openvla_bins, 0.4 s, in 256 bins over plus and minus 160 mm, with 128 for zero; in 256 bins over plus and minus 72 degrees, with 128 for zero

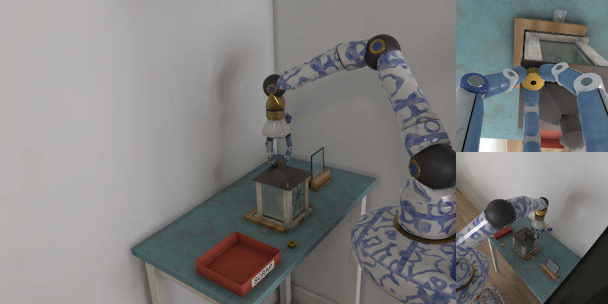R 163 26 1411, 7 92 40, 44 33 -83, 17, tips 0 -15 146, 15 8 147, -15 8 147. Base. Camera 773, -7 -91 -40

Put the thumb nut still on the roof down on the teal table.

128 127 127 125 92 113 5 128 128 128 128 128 128 128 128 128 128 128 128
